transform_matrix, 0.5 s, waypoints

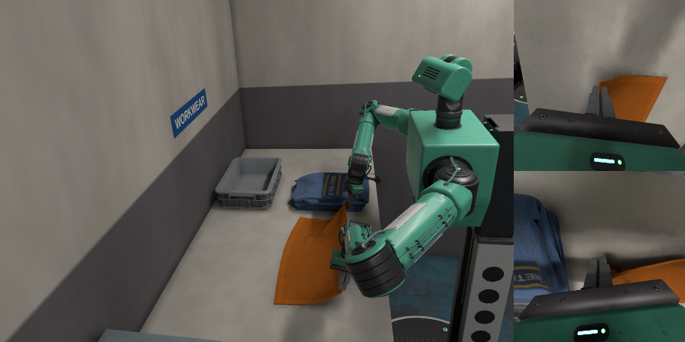R 351 -254 90, 18 0 -98, -27 96 -5, 3. L 369 245 86, 21 1 -98, 98 1 21, 3. Base. Camera 350 1309 1016, 22 -88 -43, -98 -20 -9
right matrix: -0.947 -0.267 0.178 0.351 -0.271 0.963 0.001 -0.254 -0.172 -0.047 -0.984 0.090; gripper: 0.003
left matrix: -0.014 0.979 0.206 0.369 1.000 0.012 0.009 0.245 0.007 0.206 -0.979 0.086; gripper: 0.003
base: 0.000 0.000 0.000

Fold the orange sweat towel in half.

right matrix: -0.933 -0.284 0.223 0.334 -0.292 0.957 -0.002 -0.260 -0.213 -0.066 -0.975 0.062; gripper: 0.000
left matrix: -0.015 0.958 0.285 0.351 1.000 0.012 0.014 0.250 0.010 0.285 -0.958 0.060; gripper: 0.000
